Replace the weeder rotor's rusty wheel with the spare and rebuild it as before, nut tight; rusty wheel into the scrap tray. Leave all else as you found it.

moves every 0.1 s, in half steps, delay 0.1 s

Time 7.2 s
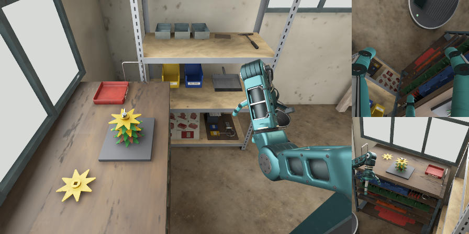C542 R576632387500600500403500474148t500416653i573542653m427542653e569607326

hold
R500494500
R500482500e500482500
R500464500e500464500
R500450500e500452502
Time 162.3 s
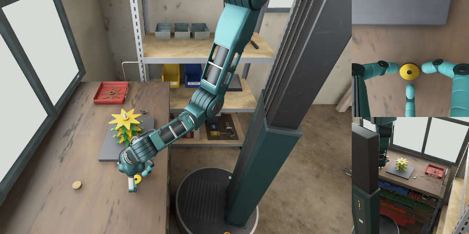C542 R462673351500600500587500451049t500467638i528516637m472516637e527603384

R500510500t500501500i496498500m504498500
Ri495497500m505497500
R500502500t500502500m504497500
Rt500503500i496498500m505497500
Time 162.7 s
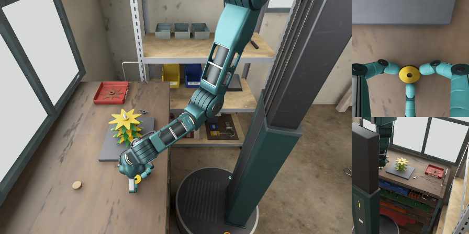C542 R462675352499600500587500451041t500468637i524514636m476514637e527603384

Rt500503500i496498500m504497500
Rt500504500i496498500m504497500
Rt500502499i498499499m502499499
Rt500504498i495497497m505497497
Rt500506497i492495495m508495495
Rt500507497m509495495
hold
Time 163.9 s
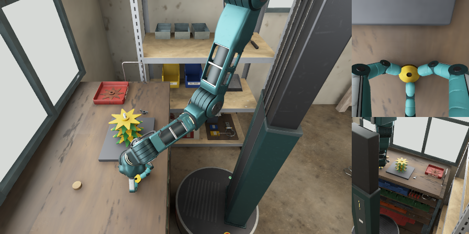C542 R462675352500600500587500451034t500472636i521512636m480512636e527603384

R500440500
R500418500
R500404500
R500398502
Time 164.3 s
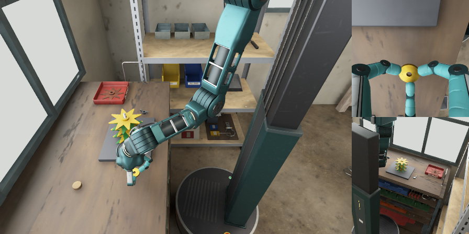C542 R462661352499600499587500451034t500472636i521512636m480512636e528604385

R496396511
R491400525
R485414548
R479432569
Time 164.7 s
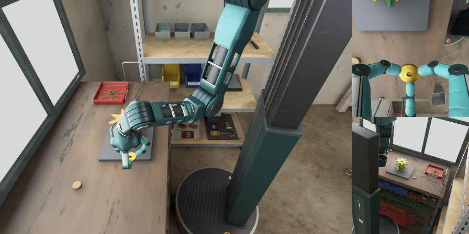C542 R461640355499600499587500451034t500472636i521512636m480512636e527603385

R474456587
R473478597
R472492603
R472498603
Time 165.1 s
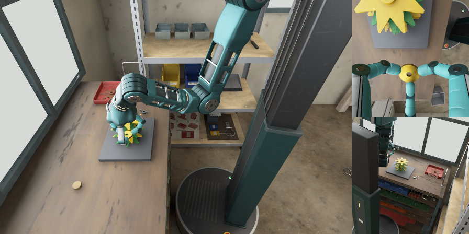C542 R456632373500600499587500451034t500472636i521512636m480512636e525603389

R470502600
R470506598
R473506593
R477506581
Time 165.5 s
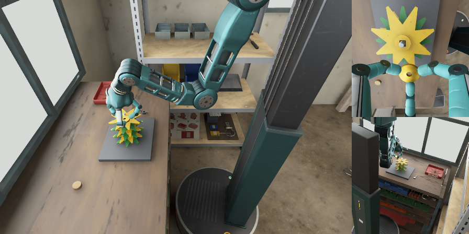C542 R450633395500600499587499451034t500472636i521512636m480512636e524604396

R484506558
R490504535
R496502513
hold
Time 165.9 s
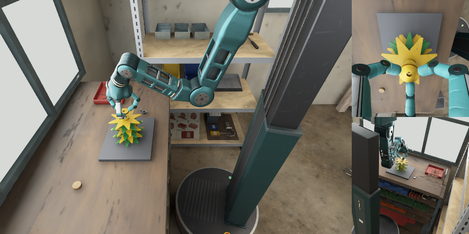C542 R447634406500600499587500451034t500472636i521512636m480512636e523603399

R500500500
hold
hold
R500502498
R501506496
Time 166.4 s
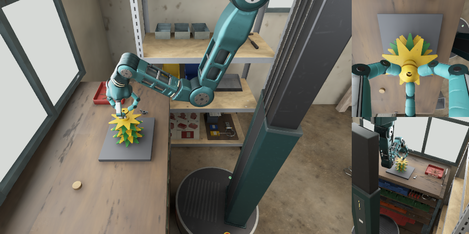C542 R447634406500600499587500451034t500472636i521512636m480512636e523603399

R503510496i492495495m508497495
R503510496
R500510498
R500512500
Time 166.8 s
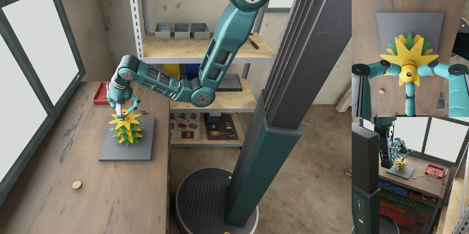C542 R447636405500600500587500451034t500472636i521512636m480512636e523604399

R500512500
R500512500
R500512500
R500512500t500506496m508497496
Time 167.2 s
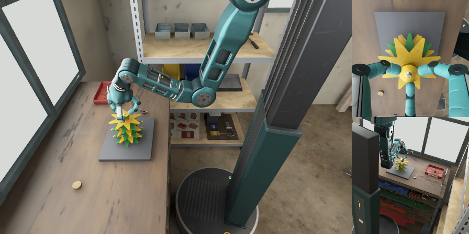C542 R447638405500600500587500451034t500472636i521512636m480512636e524604399

R502510500
R502508500
R500504500
hold
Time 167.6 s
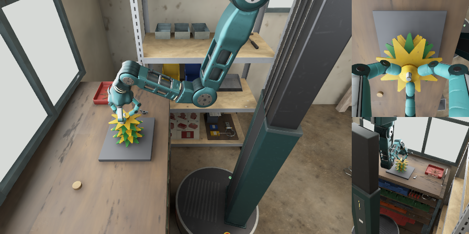C542 R447640405500600500587500451034t500472636i521512636m480512636e525604399

hold
R500502500500502500500t500503499i496497498m504498498
Rt500500501i499500500m501500500
R500500500t500499500i501500500m499500500
R500494500t500498500i502501500m498501500
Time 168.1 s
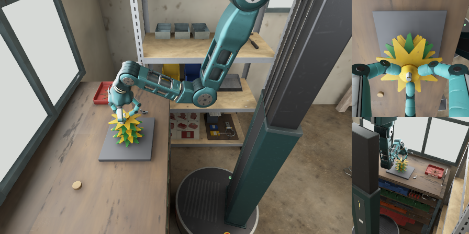C542 R447640405499600500587500450034t500472636i521512636m480512636e525604399

R500480500t500497500i502501500m498501500
R499464504t500498500i502501500m497502500
R504460521500504500500t500501500i502501500m497502500
R511466543500512498500
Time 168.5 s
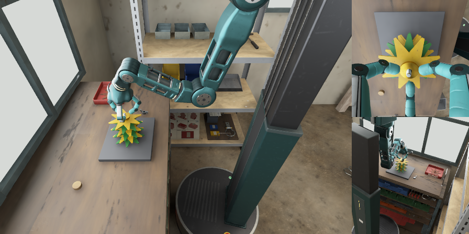C542 R447637405499600500587500450039t500469636i523513636m478513636e524604399

R518480570500520498500
R522492591500526500500
R524500602500528500500
R526504604502530500500t500500501
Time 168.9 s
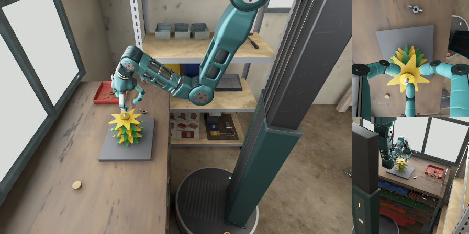C542 R450632418500600499580500439041t500471636i525514636m476514636e523604402

R526512602502530498500
R525526598502528498500
R519548585502524500500
R516572570502520500500
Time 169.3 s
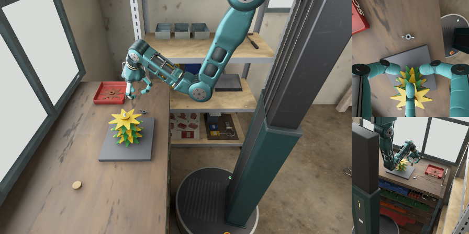C542 R456635439500600500565500424041t500471637i525514636m476514636e525604407

R512590547502514500500
R508600526502508500500
R504596509
R502584500
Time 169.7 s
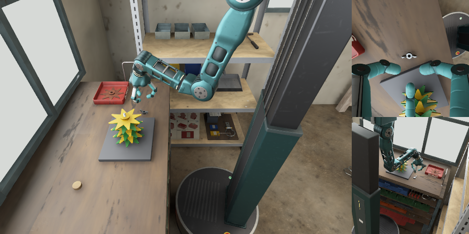C542 R459652450500600500556500417041t500471637i525514636m476514636e528604409

R500562498
R500540498
R500518500500500500500
hold
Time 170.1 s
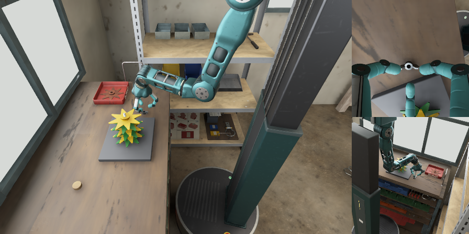C542 R459666451500600500556500417041t500471637i525514636m475514636e529605408

hold
hold
R496520497500494500500t500506500i496498500m504498500
R492538497500488500500
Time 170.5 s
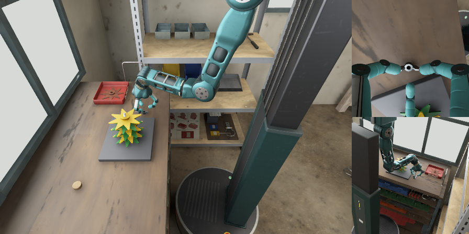C542 R459666451500600500557500418041t500471637i525514636m476514636e529605408

R492542497i496498500m504498500
R496532499500496502500t500503500i496498500m504498500
R500522500t500503500i496498500m504498500
R502514498i496498500m504498500
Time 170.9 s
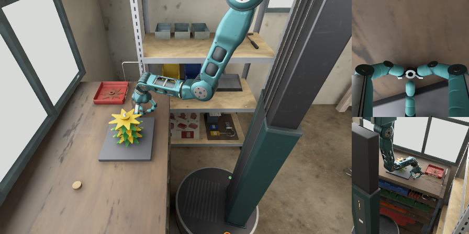C542 R458674450500600500561500421028t500477637i520512636m482511636e527604409

Rt500504500i496498500m503498501
Rt500504500i496498500m503498501
Rt500504500i496498500m503498501
Rt500505500i500500499m499501501
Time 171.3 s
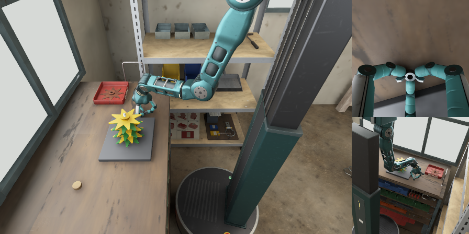C542 R458675450499600500561500421020t500481637i516509637m485508636e527604409

Rt500505499i501500500m499501500
Rt500503499
Rt500504496i491495495m509495495
Rt500509492i483491488m516491488
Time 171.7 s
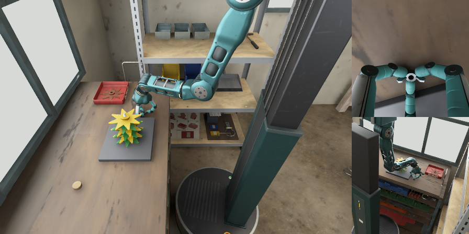C542 R458675450499600500561500421018t500485637i517510637m485509636e527604409

Rt500513489i479488483m521488483
R500500500t500512492i481489485
hold
R500496500
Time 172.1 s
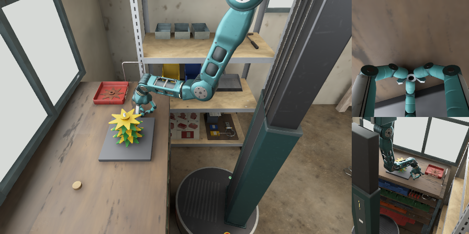C542 R458675450500600500561500421014t500486635i514508636m486508636e527604409

R500482500t500508494i485492489m516491487
R500464500t500507495i486493490m515492489
R498438500i486493490
R500414500i486493490
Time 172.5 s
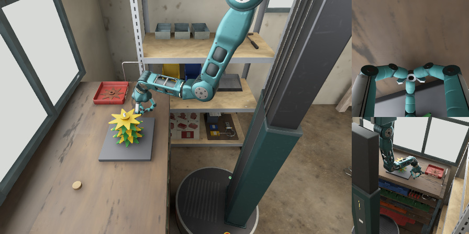C542 R458670450500600500561500421014t500486635i514508636m486508636e528604409

R500398500t500508495i485493489m516492488
R500394498t500509493i483492487m518491485
R497394491500502498500t500511492i481491485m520490483
R494398477500506498500i480490484m521489482
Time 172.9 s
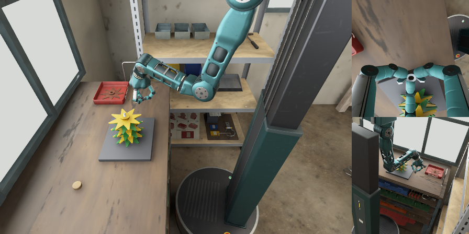C542 R458649450499600500561501421014t500486635i514508636m486508636e528605408

R486414451500512500500i480490484m521489482
R481436425498516500500i480490484m521489482
R476464406498520498500i480491484m521489482
R474484398498522498500i480491484m521489482
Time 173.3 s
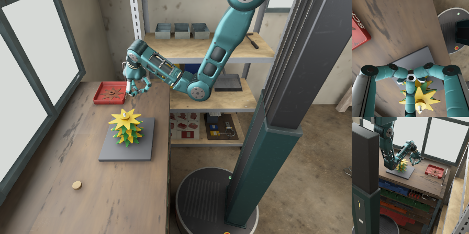C542 R455633438499600500554501416014t500486635i514508636m486508636e523603407

R474498394500522500500i480491484m521489482
R474502396500520500500i480491484m521490482
R476506404498514500500i480491484m521490482
R479508415498508500500i480491484m521490482
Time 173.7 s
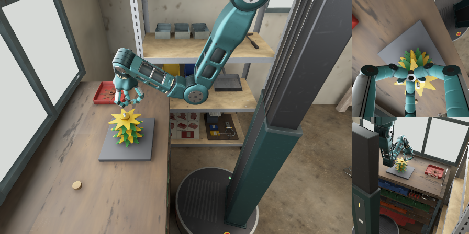C542 R449632417500600501540501408014t500486635i514508636m486508636e518602401

R485508438i480491484m521490482
R491506462t500507495i484493488m518492486
R495502483t500506496i485494490m516493488
Ri485495490m516493487
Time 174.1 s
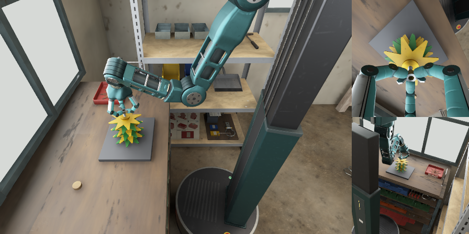C542 R446634405500600500538501408014t500486635i514508636m486508636e515601396

Ri485495490m516493487
Ri485495489m517493487
Ri485495489m517493487
R502504502i485495489m517493487
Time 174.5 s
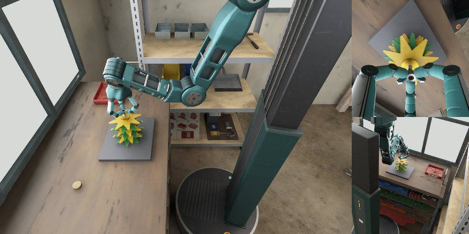C542 R446634405500600500538500408014t500486635i514508636m486508636e514601396

R501506504i485495490m517493487
R501508506i484495490m517493487
R499510506i484495490m517493487
R499512504t500506497i484495490m517493487
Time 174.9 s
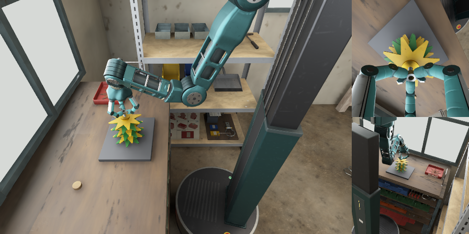C542 R446635406500600500538500408014t500486635i514508636m486508636e515601396

R500510502i484495490m517493487
R500512500i483495489m518492486
R500514500t500508495i482494487m520491484
R500500502t500509494i480493485m521490482
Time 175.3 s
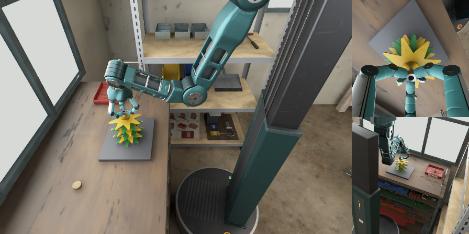C542 R446636406499600500538500408015t500486636i514508636m486508636e515601397

Rt500510494i479492484m522490481
Ri479492484m522490480
Ri479492484m522490480
Ri479492484m522490481
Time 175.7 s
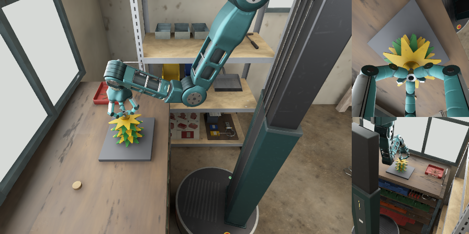C542 R446636406500600500538500408014t500486636i514508636m486508636e515601397

Ri479492484m522490481
Ri479492484m522490481
R502500502500502500500i479492484m522490481
R500502502i479492484m522490481
R502502500i479492484m522490481
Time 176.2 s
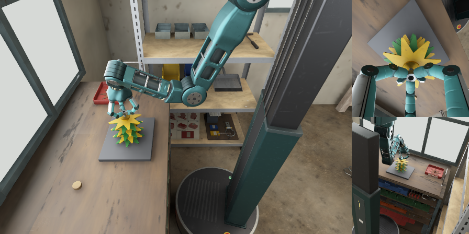C542 R446636406500600500538500408014t500486636i514508636m486508636e515601397

R502502498502500500500i479493484m522490480
R504500499t500508495i481494486m520491483
R506500501t500509494i480493484m522491481
R508500503t500507496i481494487m521491483
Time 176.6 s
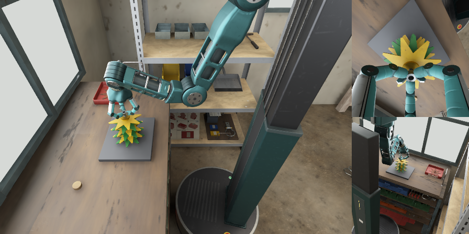C542 R446637406499600501538501407014t500486636i514508636m486508636e515601396

R507500505t500509495i480493485m522490481
R505500507t500509494i479493484m523490480
R503500509i479493484m523490480
Ri479493483m522490480
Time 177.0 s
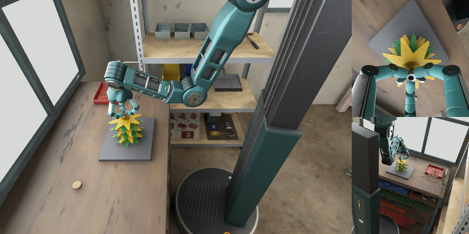C542 R446637406499600501538501407014t500486636i514508636m486508636e516601396

R501500506i479493483m522490480
R499500504i479493483m522490480
R500500502i479493484m522491481
R502500502i479493483m522490480
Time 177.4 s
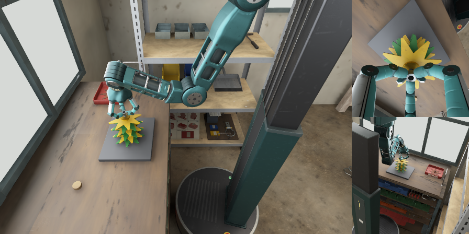C542 R446637406500600501538501407014t500486636i514508636m486508636e515601396

R504500503i479493484m522490480
Rt500509495i479493484m522490480
Ri479493484m522491480
Ri478493484m522491480
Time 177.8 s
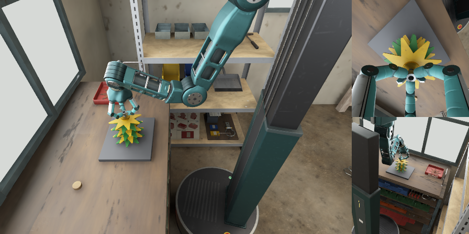C542 R446637406499600501538501407014t500486636i514508636m486508636e515601396

Ri478493484m522491480
R504502503i478493484m523490480
R504504503i478493484m523491480
R504506503t500508495i478493483m522491480
R504506503i478493483m522491480
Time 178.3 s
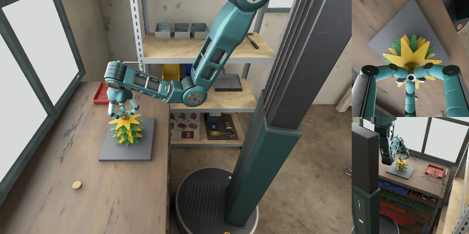C542 R446637406499600501538501407014t500486636i514508636m486508636e515601396

R503506505i478493484m522491480
Ri478494483m522491480
Ri479494484m523491480
Ri479494484m523491480
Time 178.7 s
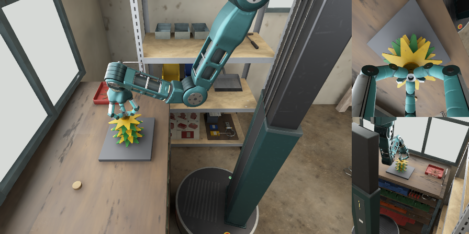C542 R446638406499600500538501407014t500486636i514508636m486508636e516601397

Ri479494484m523491480
R500500502500500500500i479494484m523491480
Ri479494484m523491480
Ri479494484m523491480
Ri479494484m523491480
R500500500500500500500i478494484m523491480
Ri478494484m523491480
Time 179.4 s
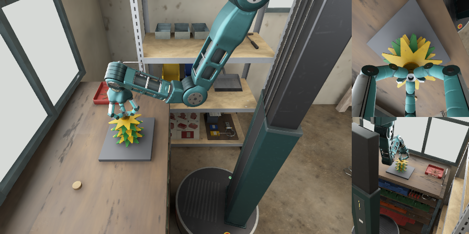C542 R446638406499600500538500407014t500486636i514508636m486508636e516601397

Ri478494484m523491480
Ri478494484m523491480
Rt500507496i482492486m520491483
R502502502t500503498i490497494m511496493
R503502505502502498500t500499500i499500500m501500500
R503494505i501500500m499500500
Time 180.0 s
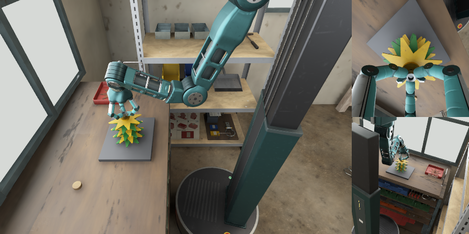C542 R446637406499600500538500407015t500486636i514508636m486508636e516601397

R504482503t500498500i502501500m499501500
R511464508t500498500i502501500m499501500
R522450514t500496500i504502500m498501499
R529458517498498500500t500493500i505503500m496502499
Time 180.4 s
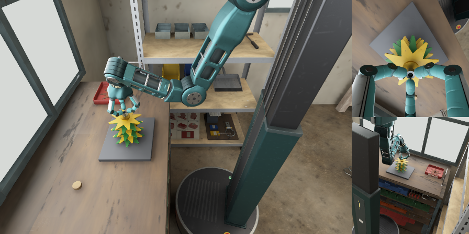C542 R448632407500600501537501407019t500483636i516509636m483510636e515601397

R529476517m497502500
R520490514
hold
hold
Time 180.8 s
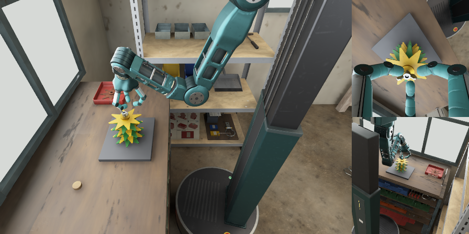C542 R453628410500600500538500407029t500477636i520512636m480511636e517602398

hold
Rt500499503i496498501m504498501
Rt500507507i494496502m506496502
Rt500506507
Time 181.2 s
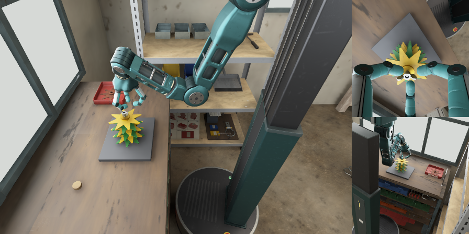C542 R453628410500600500538500407028t500476638i519511637m482511637e517602398

Rt500506507i494496502m506496502
Rt500508504i493496501m507496501
Rt500510502i493496501m507496501
Rt500512500i493496501m507496501
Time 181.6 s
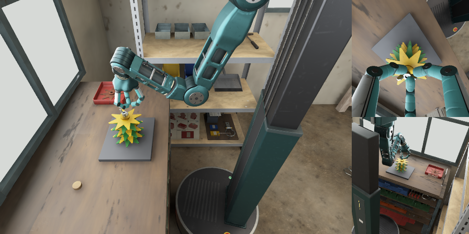C542 R453628410500600500538500407010t500486646i511507639m489506639e517602398

Rt500511499i493496501m507496501
Ri493496501m507496501
Ri493496500m507496500
Rt500505498i493496500m507496500
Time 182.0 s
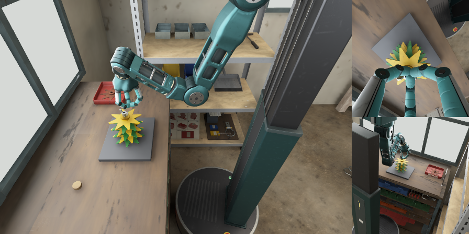C542 R453628410500600500538500407000t500493648i507504643m493504643e517602398

Rt500505498i493496500m507496500
R500502500t500504498i494496500m506497500
R498506498t500502500i495497501m504498501
R498512498t500501502i497498502m503498502
